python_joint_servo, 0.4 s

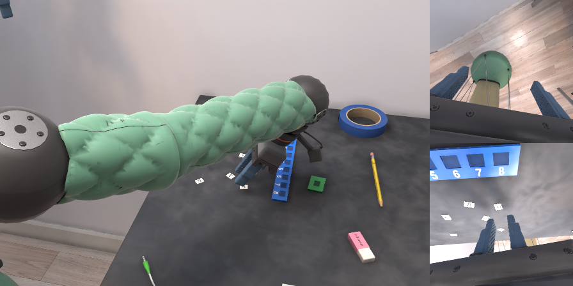R joints 37 56 -49 74 90 -95 48, 703 -555 799, -36 35 -86, -64 -77 -5, 22. L joints 140 -7 -143 136 109 -19 103, 443 -34 1064, 0 0 -100, 0 -100 0, 110. Torso joints 804. Camera 254 -1096 1390, 47 66 -59, 81 -59 -2
right.servo_j([0.652, 0.976, -0.848, 1.286, 1.568, -1.663, 0.830])
right.gripper.move(0.022)
left.servo_j([2.439, -0.124, -2.496, 2.373, 1.907, -0.339, 1.800])
left.gripper.move(0.110)
torso.move(0.804)

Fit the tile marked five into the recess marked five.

right.servo_j([0.646, 0.959, -0.848, 1.251, 1.562, -1.646, 0.809])
